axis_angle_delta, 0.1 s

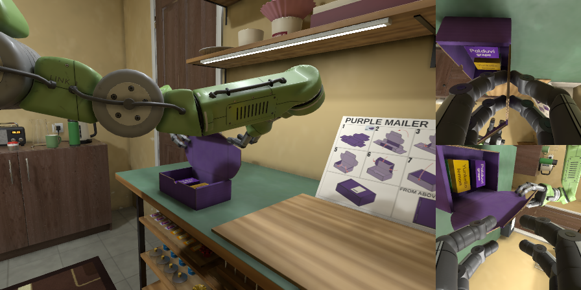R 582 -157 1069, 17 91 -39, -14 41 90, 28, tips 19 -22 146, 18 22 147, -18 22 147, -18 -22 147. L 619 126 996, 0 -70 -71, 100 1 -1, 0, tips 19 6 145, 18 -6 146, -18 -6 146, -18 6 146. Base. Camera 115 -653 1136, 63 76 -16, 77 -64 1

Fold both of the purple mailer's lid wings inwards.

right position: 0.4 -0.1 -0.3; rotation: -0.32 -0.74 0.60 9.1; gripper: 2.8; thumb: 0.0 0.0 0.0; middle: 0.0 0.0 0.0; ring: 0.0 0.0 0.0
left position: 0.0 0.0 0.0; thumb: 0.0 -2.7 -1.8; index: -0.1 3.9 -3.0; middle: -0.1 4.2 -3.4; ring: -0.1 -3.9 -3.0
base: 0.0 0.0 0.0
